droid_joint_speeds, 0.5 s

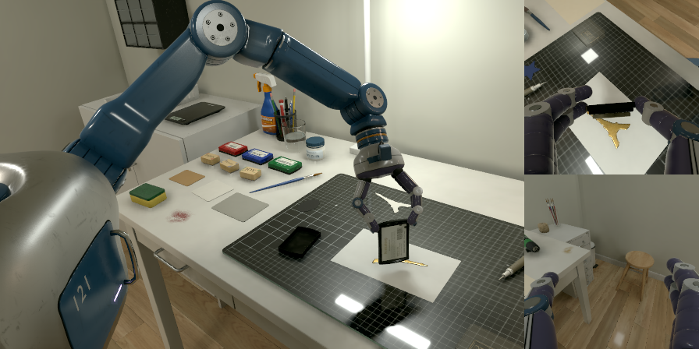R joints 156 54 132 5 62 34, 596 -407 189, 91 -32 -27, -30 -95 10, 126, tips 0 -75 146, 12 74 147, -12 74 147. L joints 135 29 81 22 -60 -34, 602 275 121, 10 -63 -77, -99 -3 -10, 53, tips 0 36 145, 12 -31 146, -12 -37 147. Torso joints 604. Camera 421 -389 579, -7 89 -45, 99 1 -12

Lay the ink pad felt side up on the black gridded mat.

[0.00, -0.01, 0.00, 0.00, 0.00, 0.01, 0.00, 0.000, 0.000, 0.000, 0.000, 0.000, 0.000, 0.000, 0.000, 0.000, 0.44, -0.20, 0.68, -0.75, 0.50, 0.81, 0.71, 0.000, 0.000, 0.000, 0.000, 0.000, 0.000, 0.000, 0.000, 0.000, 0.000]
